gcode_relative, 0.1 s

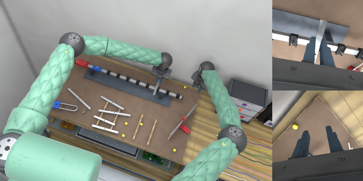R 1009 -194 107, 0 0 -100, -34 -94 0, 36. L 898 26 149, 0 0 -100, 18 -98 0, 11. Camera 48 -202 1455, 47 21 -86, 50 -86 7

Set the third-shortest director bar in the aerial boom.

T1 G91 G1 X-0.1 Y0.9 Z0.8
T2 G91 G1 X-0.1 Y0.9 Z-0.1 A0.0 B0.0 C0.0 S0.0
